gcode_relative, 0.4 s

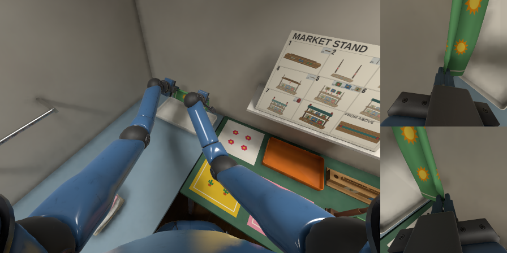R 765 -92 203, 71 -37 -60, 49 -35 80, 9. L 872 90 203, 71 -37 -60, -49 35 -80, 4. Base. Head 0 52. Camera 106 0 784, 62 0 -78, 0 -100 0

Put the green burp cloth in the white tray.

T1 G91 G1 X0.4 Y0.0 Z-39.7 A0.0 B0.0 C0.0 S0.0
T2 G91 G1 X-0.3 Y0.0 Z-39.8 A0.0 B0.0 C0.0 S0.4
